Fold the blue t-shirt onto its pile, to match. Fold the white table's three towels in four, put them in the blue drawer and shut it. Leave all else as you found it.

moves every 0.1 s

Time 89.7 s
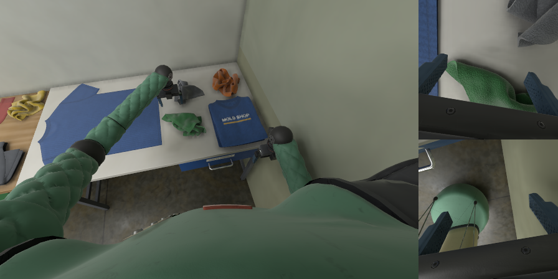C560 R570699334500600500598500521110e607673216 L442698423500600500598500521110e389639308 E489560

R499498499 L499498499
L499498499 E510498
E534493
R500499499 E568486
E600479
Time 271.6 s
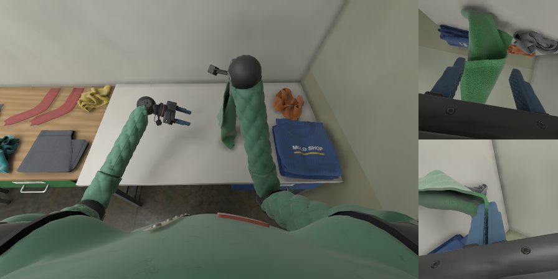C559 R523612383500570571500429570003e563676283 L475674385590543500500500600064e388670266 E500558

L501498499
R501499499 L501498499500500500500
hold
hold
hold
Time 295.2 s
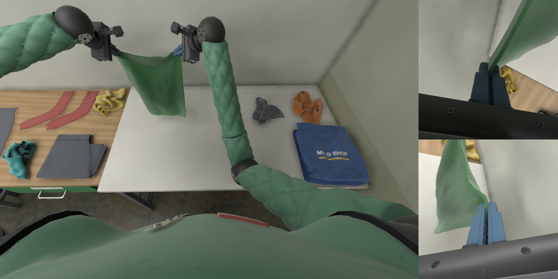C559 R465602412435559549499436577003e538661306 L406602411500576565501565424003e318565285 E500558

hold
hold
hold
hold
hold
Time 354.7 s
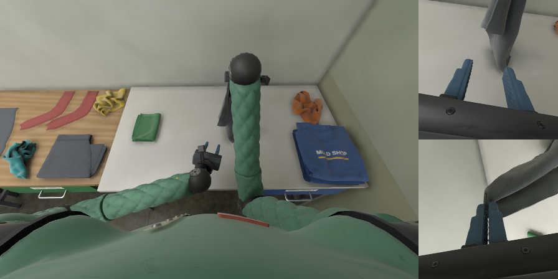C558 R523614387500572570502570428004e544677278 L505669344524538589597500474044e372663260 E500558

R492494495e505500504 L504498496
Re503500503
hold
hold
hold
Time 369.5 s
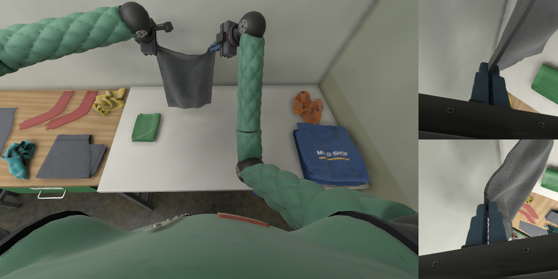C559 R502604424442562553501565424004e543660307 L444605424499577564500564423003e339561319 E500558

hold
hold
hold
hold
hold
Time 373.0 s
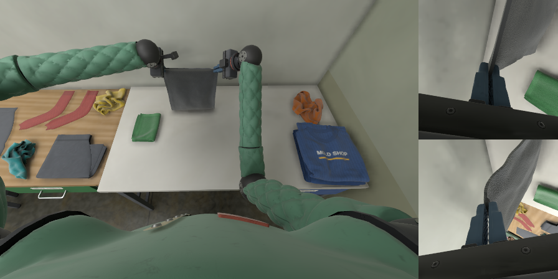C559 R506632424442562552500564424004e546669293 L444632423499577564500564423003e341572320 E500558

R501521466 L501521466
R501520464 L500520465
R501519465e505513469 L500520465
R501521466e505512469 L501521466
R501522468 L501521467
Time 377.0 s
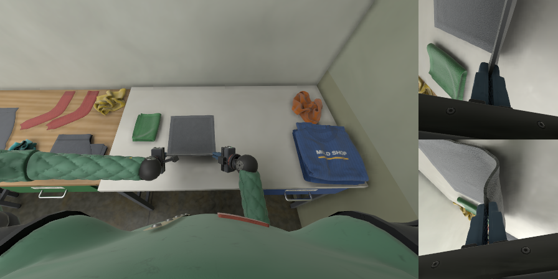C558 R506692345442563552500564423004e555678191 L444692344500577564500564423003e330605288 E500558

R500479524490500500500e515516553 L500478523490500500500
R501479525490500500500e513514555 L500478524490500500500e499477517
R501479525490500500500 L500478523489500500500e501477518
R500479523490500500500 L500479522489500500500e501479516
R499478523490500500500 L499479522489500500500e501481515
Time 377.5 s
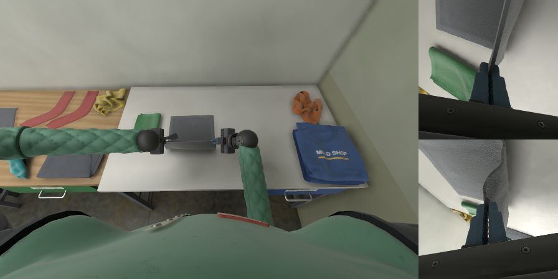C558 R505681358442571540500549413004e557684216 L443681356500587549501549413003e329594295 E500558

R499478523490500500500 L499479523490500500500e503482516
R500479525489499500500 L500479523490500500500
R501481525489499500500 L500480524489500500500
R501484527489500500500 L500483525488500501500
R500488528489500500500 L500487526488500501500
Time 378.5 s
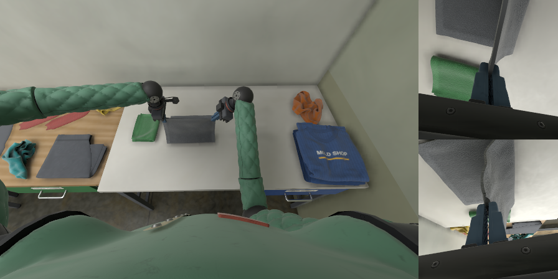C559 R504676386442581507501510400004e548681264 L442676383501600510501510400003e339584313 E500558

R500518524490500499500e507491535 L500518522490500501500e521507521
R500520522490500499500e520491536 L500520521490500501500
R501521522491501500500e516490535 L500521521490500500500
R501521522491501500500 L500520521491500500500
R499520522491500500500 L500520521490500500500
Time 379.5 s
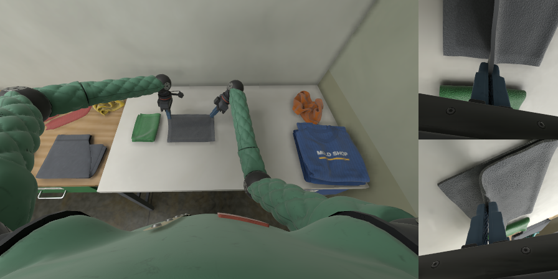C559 R502700410443579479501475403004e551669294 L441700406500597475501475403003e362595331 E500558

R501523519492500500500 L500523518492500500500e538517519
R500519515494501500500 L500520514493500501500e536515517
R500514511495501500500 L500515510495500501500e531513514
R501508505 L500507504497500500500
hold
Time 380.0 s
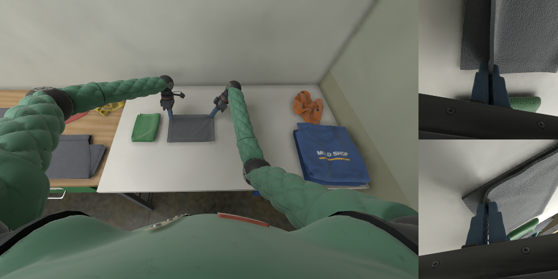C559 R502709416442577472501466406004e550663304 L440709411501594466501466406003e373601336 E500558

hold
L501498499
hold
hold
R501499500
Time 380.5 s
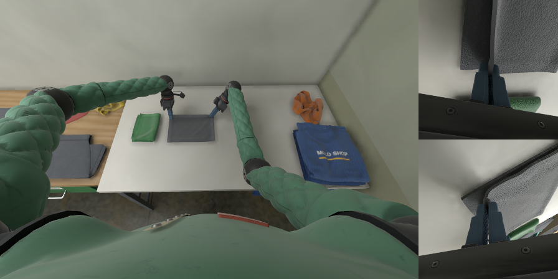C559 R502708416443577472501467406004e550663305 L440709412501594466501466406003e374601336 E500558

R501499501 L501498500
hold
hold
hold
R501499499500500500509 L501498499500500500511
R501499499
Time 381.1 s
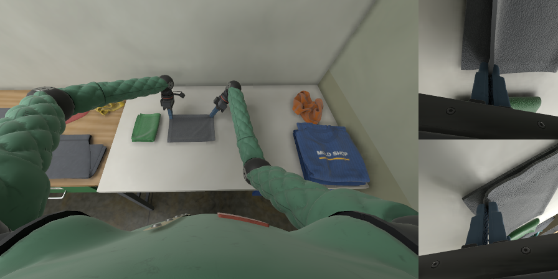C559 R502709417443577472501466406006e550663305 L440709412501594466500466406003e374601336 E500558

hold
hold
R501498499500500500511 L501498499500500500511
hold
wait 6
R500498498 L500498498
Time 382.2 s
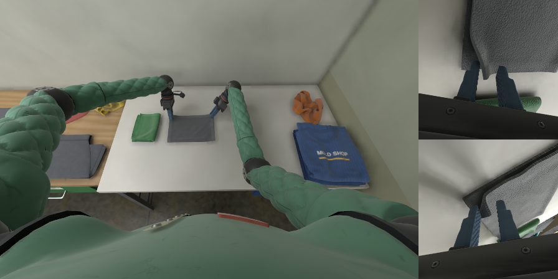C559 R502709417443577472501466406024e550662305 L440709412501594466500466406025e374601336 E500558

hold
R500498498
L501498498
hold
hold
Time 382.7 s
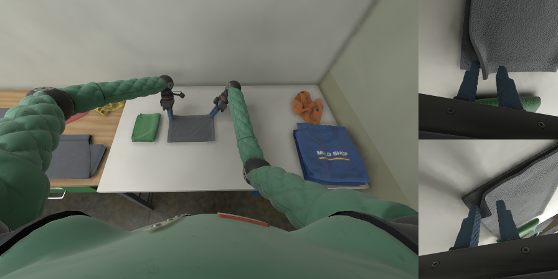C559 R502708416443577472501466406024e550663305 L440708412501594466500466406025e374601336 E500558

R504491504502500500500 L501490506502500501500
R508483510505499500504 L501483513505499501504
R511478512508497498500 L502478515507498501500
R513479508511495496505 L502480510507496502500
R512482502511492494500 L503482506505493503500
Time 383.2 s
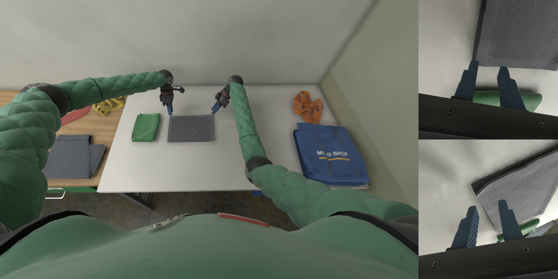C559 R505701421446581478504477403029e553662306 L440701417500597474504474404029e371597336 E500558

R511487497511490492500 L505486502504492503500
R511490493511489491500 L506489500503491503500
R511491491510490492500 L506490500503491503503
R510492489510490492500 L506491500503491503500e508498506
R510492488510489492503 L507491499503491503504
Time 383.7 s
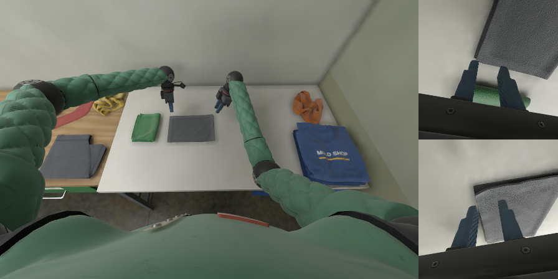C559 R511696418462592487520494402029e561665302 L443696418498598480521481404030e370594337 E500558

R509492486511489491500 L509491499502491503500
R509493485510490491504 L509492500502491503500
R508494484510489491500 L510493500503491503500
R508494484510489492500 L510494499503491503500
R507495483510489492500e522502493 L512494499503491503500
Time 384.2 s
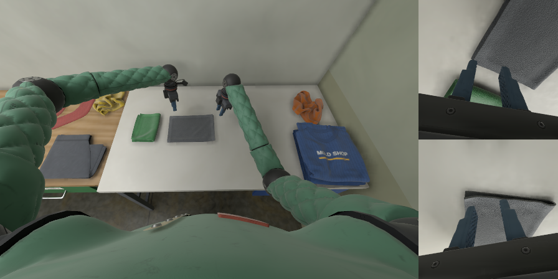C559 R515694411479598499539508408033e571669295 L447693419496599484537487408033e371593338 E500558

R507495483510489492503 L512494500503491503503
R507495484510490492500 L512495499503491503500
R506496483510490492500 L513496499502492503504
R505496484510490491500 L513496499502492503500
R505497484511489491500 L514497500503491503500
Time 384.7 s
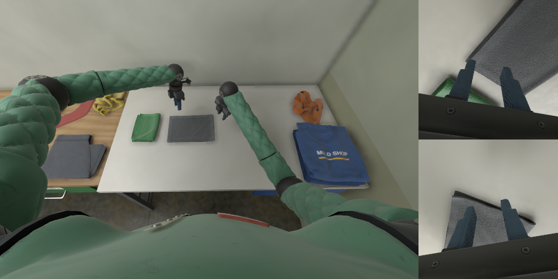C559 R518692403493599516558517420036e584671289 L453691419493599487552493415037e374593340 E500558

R504497485511489491500 L514497500503491503500e517502509
R503497486510489492503 L515498499503490503500e518501510
R503497488509489493500 L516497499503489503500e518503509
R502499488508488494500 L516499499503488503503
R500500488506488495500 L517499499502486503500
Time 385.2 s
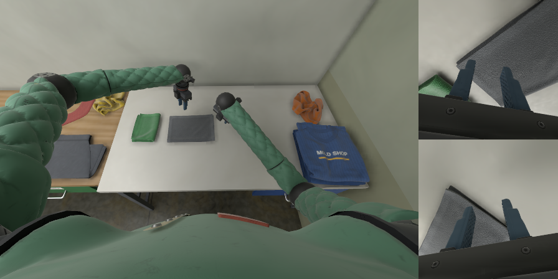C559 R519691396502594533575520437039e595670283 L461691420489599491568501426037e379593343 E500558

R497501488505487496500 L520501498502484502505
R495502489505487497500 L523502498502483502500
R494504489504486497503 L524504497502483502500
R493505489504486497500e513495502 L527505497502483502500
R491506489504487497500e512495502 L528506497503483502500
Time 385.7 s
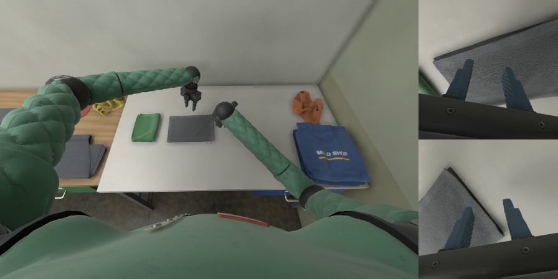C559 R516693391499591541589519459042e604669280 L472693419488599491587506450042e387598346 E500558

R490507489504487497500 L531506497503484501500
R488507489504486497500 L532507496502483501503e533512508
R487509490504486497500 L533509496502483502500e536512508
R486510490504487497504 L535509497502483502504e538513507
R486511490504487497500 L536511496503483502500
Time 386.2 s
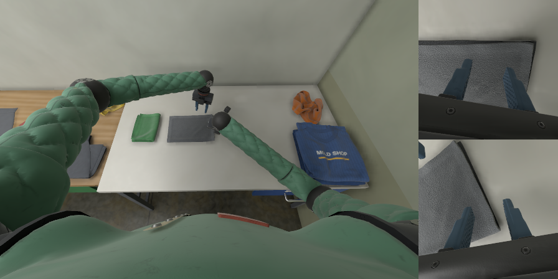C559 R509698386494588547597516483044e608667279 L489698418488599491597510479046e401603349 E500558

R485510490504487497500 L534510496503483502500
R487508491504489498500 L528508496502487501500
R491506493503492498500 L520506497501491501500
R495503496 L510502498501495500500
hold
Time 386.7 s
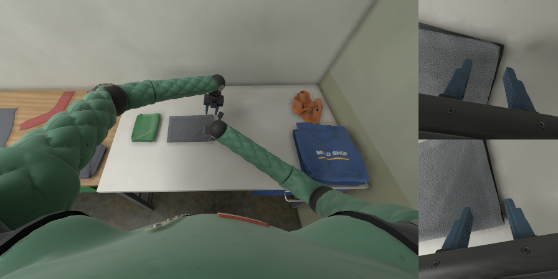C559 R503703382489586550599512501046e610667279 L502703417487599491599513501046e412608350 E500558

hold
hold
L499499499
hold
R499499499 L498499499
R498499499 L498499499
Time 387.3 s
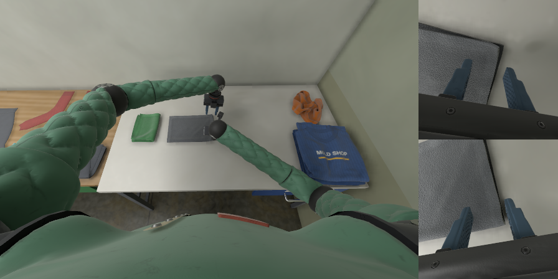C559 R503703382489586550599512501046e610667279 L502703417488599491599512501046e412608350 E500558

hold
hold
hold
R500502499 L499503499
R499507498500499500497 L499507499500500500497
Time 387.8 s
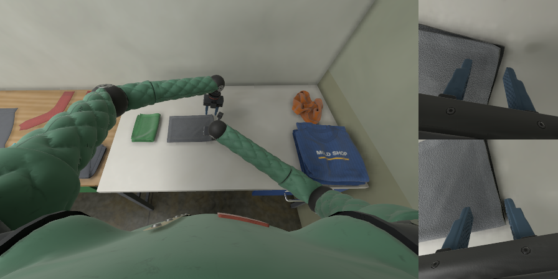C559 R503704382489586550599512501046e610667279 L501704417488599491599512501046e412609350 E500558

R498513497 L500513498
R498516497 L500516498e515508499
R499514497 L500516498e515507500
R499509497 L500509499
R499505498 L500505499
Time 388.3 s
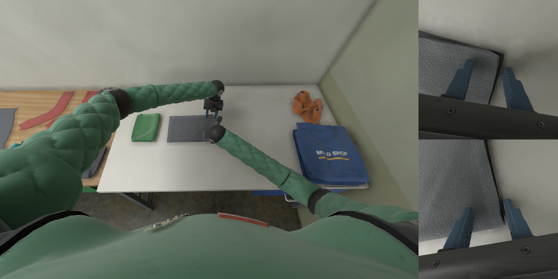C559 R503711381489586550599512501043e609668277 L501712417488599491599512501043e414611349 E500558

hold
hold
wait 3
L499497499
hold
hold
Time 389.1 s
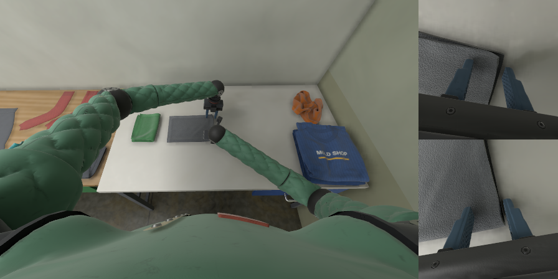C559 R503711381489586550599512501043e609668276 L502712417488599491599512501043e415611349 E500558

hold
R499499499 L500499499
R499500499 L500500499
R499501500 L499501498
L499501498
R499500500 L499501499
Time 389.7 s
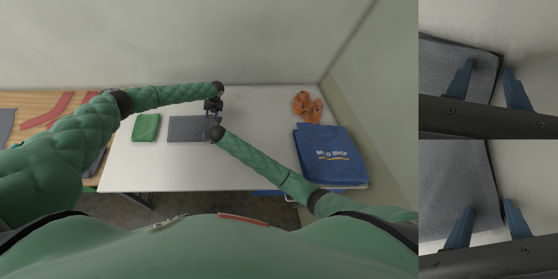C559 R503712381489586550599512501043e608668277 L502713417488599491599512501043e415612349 E500558

R499500500 L499501499
R499501500 L499501499
R499501500 L499501498
R499501500500500500490 L498501498500500500494
R498500500500500500490 L497502499
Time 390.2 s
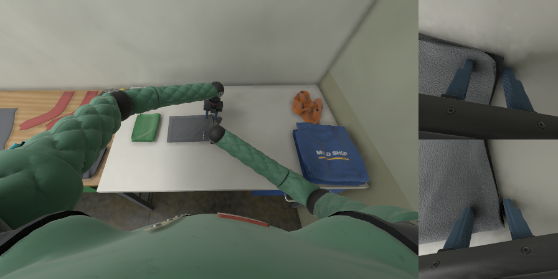C559 R502713382489586550599512501043e608669277 L501714417488599491599512501043e415613348 E500558

R497500500500500500490 L496501499500500500488
R496500500500500500490 L496501499
R496500500500500500490 L496501499500500500490
R496500500 L496500499500500500490
R497501500500500499492 L497501498500500500497
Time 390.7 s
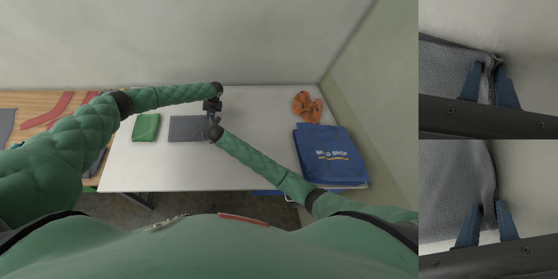C559 R501713383488586550599513501016e607669278 L500714417487599491599513501018e414613349 E500558

R497501499 L496501498
R497501499500500500494 L496501498500500499491
R497501499 L496501499500500499491
R497501499500500500494 L497501499500500500497
R497501499 L496501499
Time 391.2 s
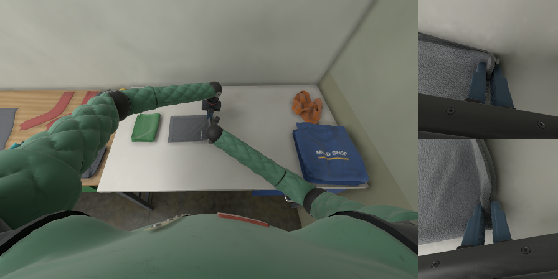C559 R499713383488586550599513502011e605669278 L499714418487599491599513501008e413613349 E500558

R497502499500500499494 L496501498
R497501499500500499494 L496501498
R497501499500500500495 L496501499
hold
hold
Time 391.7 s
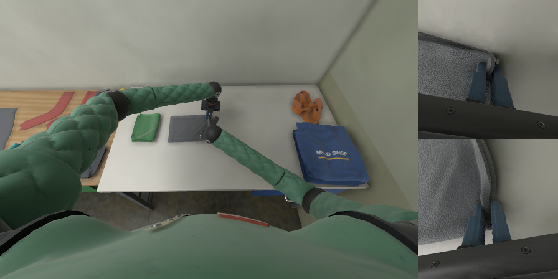C559 R498713383488586550599513502010e605670278 L498713418487599491599513501008e412612348 E500558

L498500498
hold
hold
L499501499
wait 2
R498497499499500499500 L497495499500500499500
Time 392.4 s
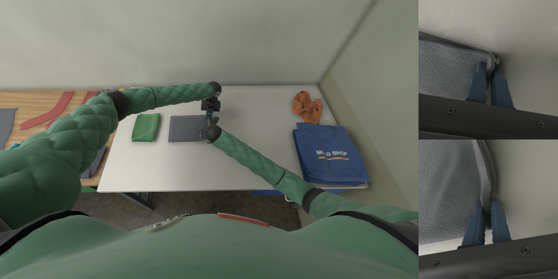C559 R498712383488586550599513502010e604670278 L498713417487599491599513501008e412612348 E500558

R495492499499500498500 L494490499
R491485499500501498500 L490483499500499498500
R489480499500501498500 L488478498
R486477499500500497500 L486475498500500498500
R485477498500500497500 L484476497500500497500
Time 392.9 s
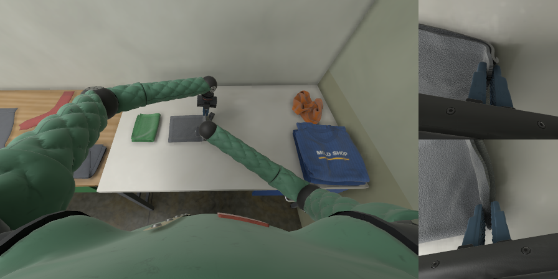C559 R493704382492587550600509501010e600670281 L492704417491599491600509501007e404609347 E500558

R484479498500500496500 L483479498500500496500
R483481498500500495500 L483480498500500495500e481493497
R482482499500500495500 L482481498500500495500e482492498
R481482499500500495500 L481482499500500495500
R481483498500500495500e478496520 L481483499500500495500
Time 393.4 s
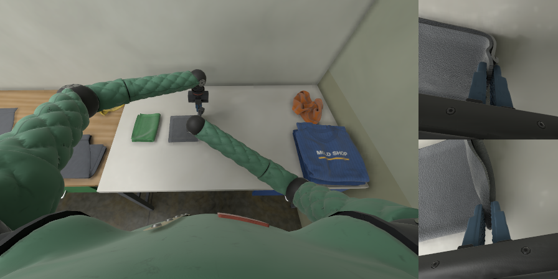C559 R484695382499587549600500501010e591670288 L483695416499600492600501501007e390604344 E500558

R480484498500500495500e477495520 L480484498500500495500
R479487498500500495500e475496518 L478486498500500495500
R478491498500500495500e473497516 L477491497499500495500
R478496498500500493500 L477496498500500493500
R477500498500500491500 L477501498500500491500
